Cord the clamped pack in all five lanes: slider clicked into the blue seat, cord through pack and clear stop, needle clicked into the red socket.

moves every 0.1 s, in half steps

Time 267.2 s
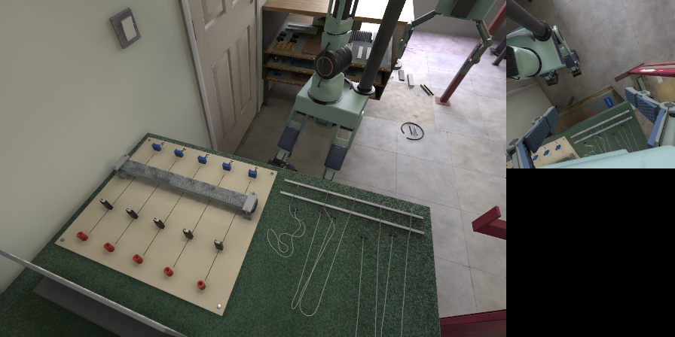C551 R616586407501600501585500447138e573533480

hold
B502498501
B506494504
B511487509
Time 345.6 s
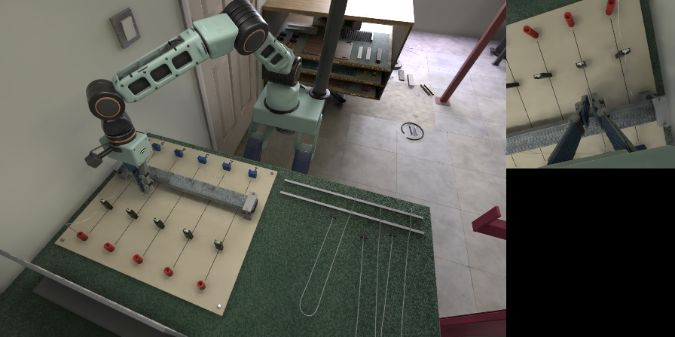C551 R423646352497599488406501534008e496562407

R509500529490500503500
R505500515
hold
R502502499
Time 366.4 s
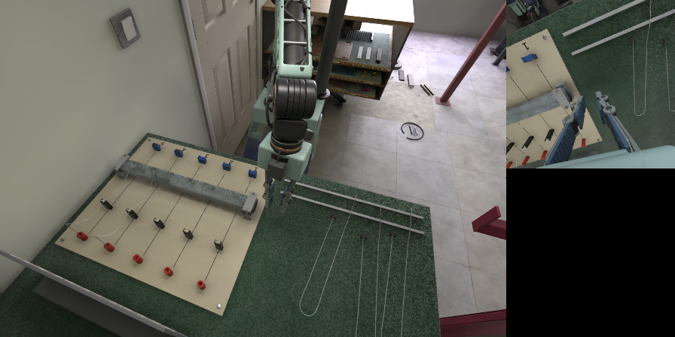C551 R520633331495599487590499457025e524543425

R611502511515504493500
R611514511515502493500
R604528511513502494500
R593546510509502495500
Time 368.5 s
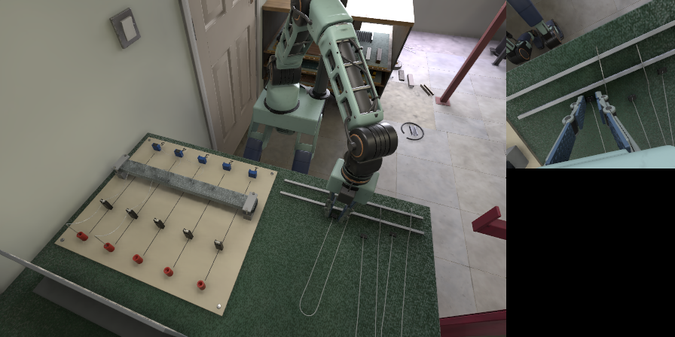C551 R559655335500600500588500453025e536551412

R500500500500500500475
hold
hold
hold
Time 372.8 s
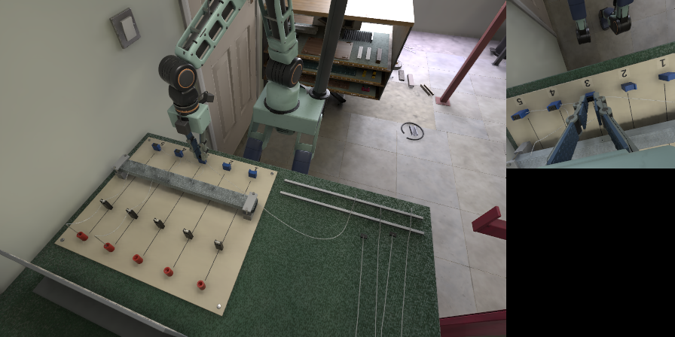C551 R458647384500600499594500466015e510538442

R500500500500500500505
hold
hold
hold
R502496499
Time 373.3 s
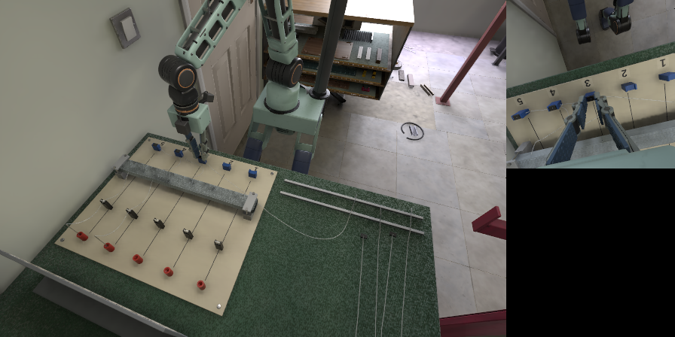C551 R458647384500600499594500466020e510538442

R502494499
R500494500
hold
hold
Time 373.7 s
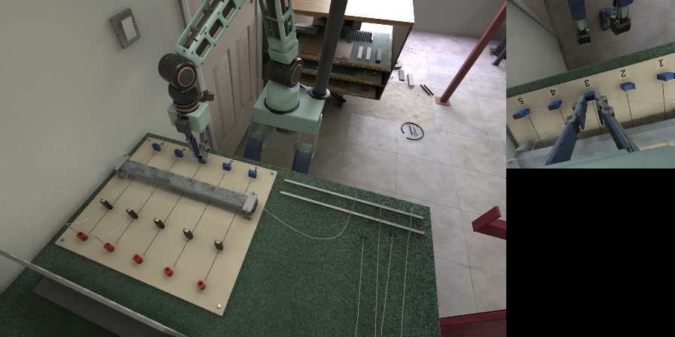C551 R459646384500600499594500466020e511537442

R500500500500500500487
hold
hold
hold
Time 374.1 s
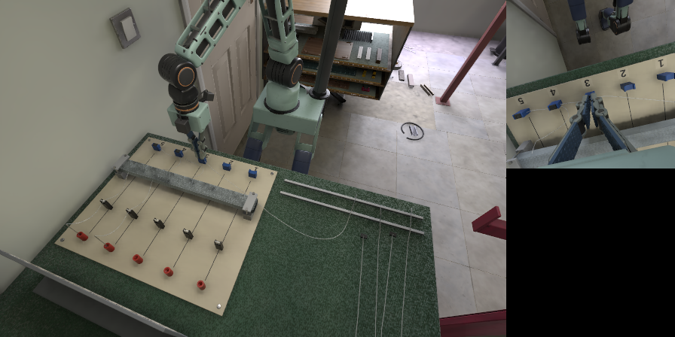C551 R459646384500600499594500466004e511537442

R500502500
R500510500
R500516500
R500520500
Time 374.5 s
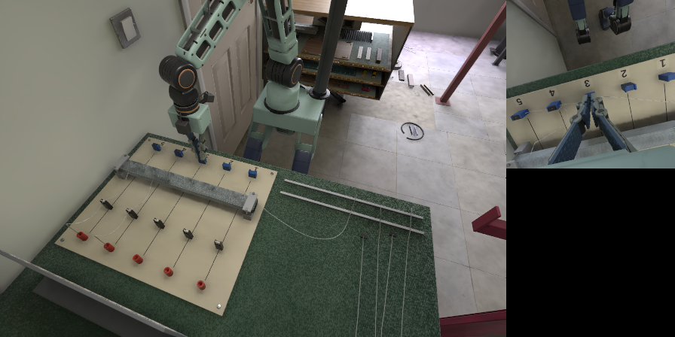C551 R459647384500600499594500466003e510538442

R500522500
R500524500
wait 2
R500518500
R500512500
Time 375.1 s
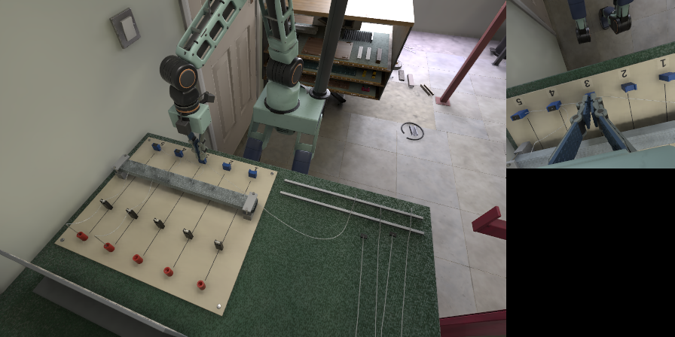C551 R459648384500600499594500466003e510538442

R500506500
R500502500500500500509
R500500500
hold
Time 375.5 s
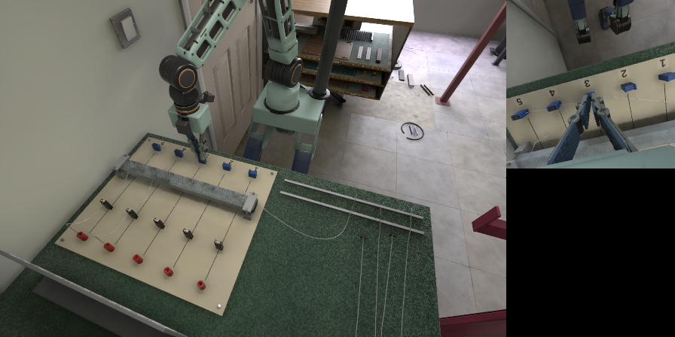C551 R459647384500600499594500466013e510538442

hold
R500500500
R500488500
R506476498
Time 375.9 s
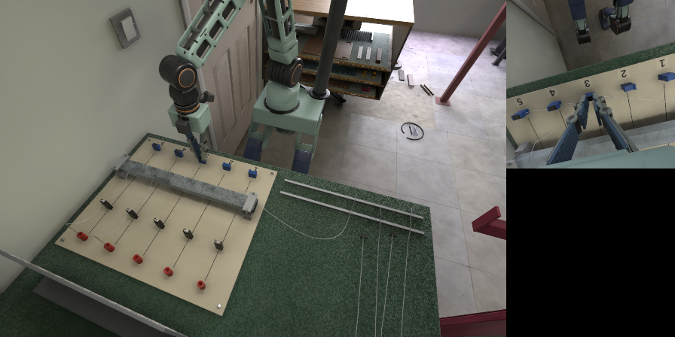C551 R459646384500600499594500466015e511537443

R532478488500502500500
R564490476
R588498468502502499500
R600500464500504500500
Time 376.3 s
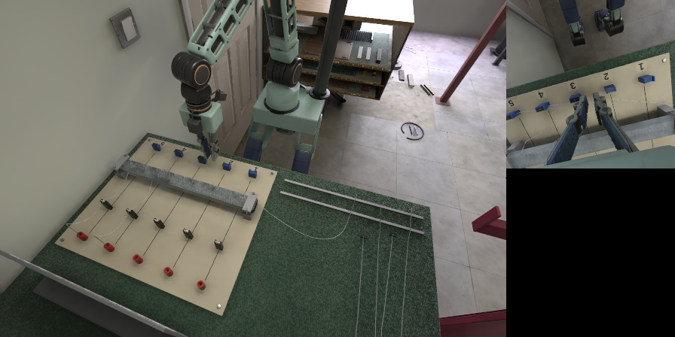C551 R470643380500600500594500465015e515536445

R604500463500504500500
R604500463500504500500
R606502462499504498500
R605502460499504498500
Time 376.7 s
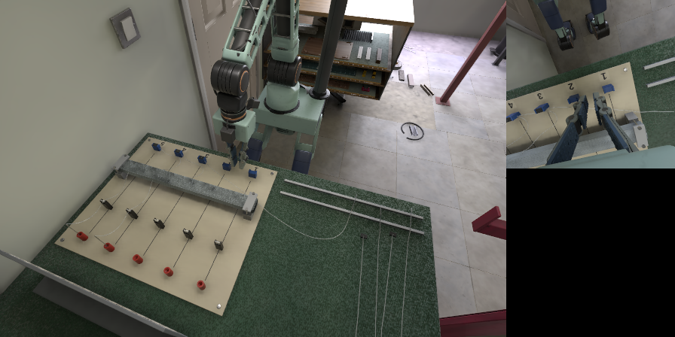C551 R493644372500600500593500462015e520535445

R605500460499504498500
R605500460499504498500
R606502462499504498500
R604502463499504498500
